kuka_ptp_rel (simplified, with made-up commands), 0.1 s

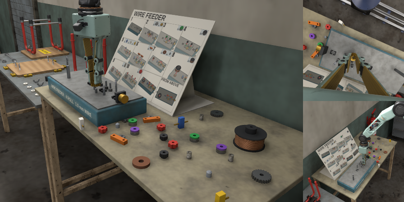R joints -10 42 101 0 38 -5, 804 138 957, 0 -1 -100, -26 97 0, 19. Torso joints 157. Base. Camera 311 -862 1308, 57 73 -38, 79 -61 1

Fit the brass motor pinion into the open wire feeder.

PTP_REL {A1 0.03, A2 0.24, A3 0.09, A4 0.01, A5 -0.32, A6 -0.03}
GRIP(0.2)
